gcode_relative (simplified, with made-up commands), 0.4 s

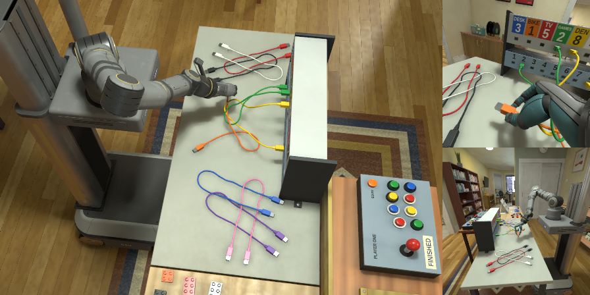R 409 117 72, 4 54 -84, 100 -8 0, 4, tips 12 27 104, 13 50 106, 6 37 53. Base. Camera 491 -824 1262, -6 51 -86, 99 12 0

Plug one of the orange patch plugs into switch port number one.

G91 G1 X19.1 Y25.0 Z10.8 A0.8 B-0.1 C-21.0 S0.0
